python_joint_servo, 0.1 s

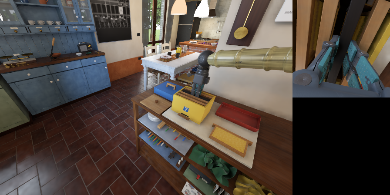R joints 122 22 57 81 123 78 -19, 843 -61 149, -1 0 -100, 91 -41 -1, 19. Torso joints 533. Base. Camera 134 30 541, 78 29 -55, 35 -94 0
arm.servo_j([2.128, 0.382, 0.998, 1.421, 2.150, 1.354, -0.326])
arm.gripper.move(0.019)
torso.move(0.533)
base.move(0.000, 0.000, 0.000)

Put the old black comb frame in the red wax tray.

arm.servo_j([2.132, 0.382, 1.000, 1.418, 2.153, 1.359, -0.328])
arm.gripper.move(0.008)
